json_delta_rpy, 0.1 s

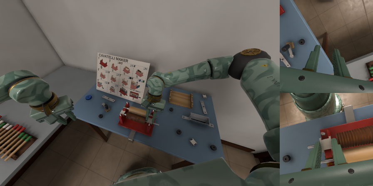R 363 -115 118, -37 17 -91, 51 86 -4, 23. L 393 260 195, 1 -1 -100, -32 95 -1, 28. Base. Camera 145 -15 587, 66 -13 -74, -19 -98 0

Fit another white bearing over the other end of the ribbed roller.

{"right": {"position": {"x": 0.3, "y": -1.1, "z": -0.5}, "rotation": {"roll": 0.0, "pitch": -0.2, "yaw": 0.0}, "grip": 0.00}}
